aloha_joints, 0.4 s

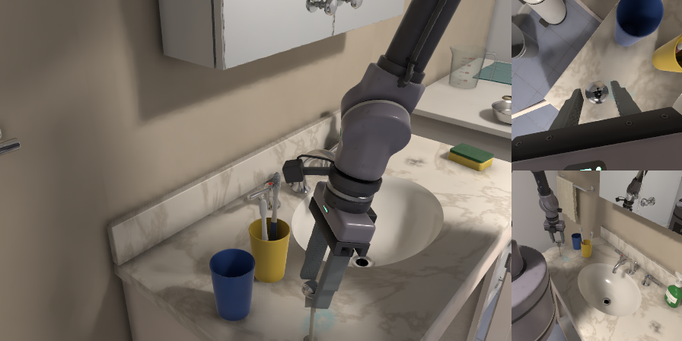R joints -50 50 108 1 9 -9, 348 380 967, 14 18 -97, 79 -61 0, 50. Torso joints 311. Camera 58 836 1447, 59 -66 -48, -75 -67 0
[-0.869, 0.880, 1.893, 0.026, 0.158, -0.150, 0.45, 0.311]

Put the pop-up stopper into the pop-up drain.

[-0.869, 0.886, 1.891, 0.026, 0.154, -0.148, 0.25, 0.311]
